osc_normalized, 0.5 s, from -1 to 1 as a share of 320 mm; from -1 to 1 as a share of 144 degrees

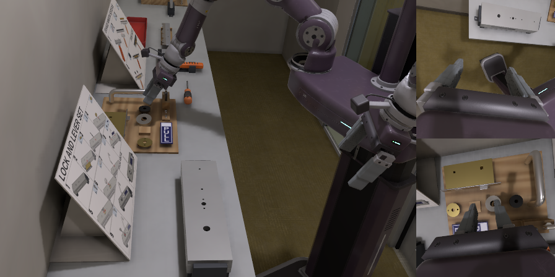R 419 -551 125, 46 -19 -87, -37 -93 0, 38. L 345 252 381, 22 -28 -93, -53 -84 13, 94. Base. Camera 971 681 879, -46 -69 -56, -86 50 8

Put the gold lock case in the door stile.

[0.105, -0.018, -0.066, 0.007, 0.006, -0.019, 0.20, -0.001, 0.002, 0.001, 0.000, 0.000, 0.000, -1.00, 0.000, 0.000, 0.000]
